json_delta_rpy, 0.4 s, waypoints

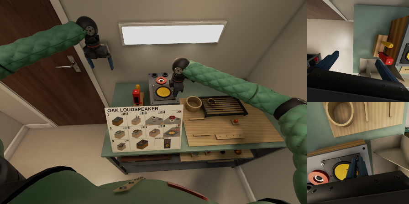R 675 -55 214, 0 0 -100, -97 -22 0, 8. L 705 392 355, 0 0 -100, 0 -100 0, 110. Base. Camera 140 13 781, 62 8 -78, 13 -99 0

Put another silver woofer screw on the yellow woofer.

{"right": {"position": {"x": -0.1, "y": -0.1, "z": -3.5}, "grip": 0.00}}
